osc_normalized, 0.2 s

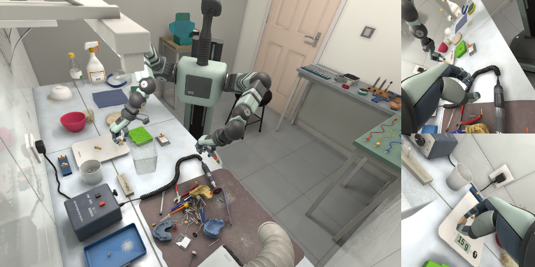R 544 -266 78, 0 0 -100, 70 -71 1, 10, tips 13 24 104, 13 53 105, 6 38 52, -8 36 47. L 554 112 115, 0 0 -100, 35 94 0, 24, tips 12 -21 105, 20 -58 105, 5 -58 105, -8 -34 55. Base. Camera 1197 128 728, -78 -6 -62, -16 98 11

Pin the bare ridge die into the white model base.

[-0.203, 0.212, 0.000, 0.000, 0.000, 0.000, 1.00, 0.000, 0.000, 0.000, 0.000, 0.000, 0.000, 0.000, 0.000, 0.000, 0.000, 0.000, 0.000, 0.000, 0.002, -0.001, 0.000, 0.000, 0.000, 0.40, 0.000, 0.000, 0.000, 0.000, 0.000, 0.000, 0.000, 0.000, 0.000, 0.000, 0.000, 0.000, 0.000, 0.000, 0.000]
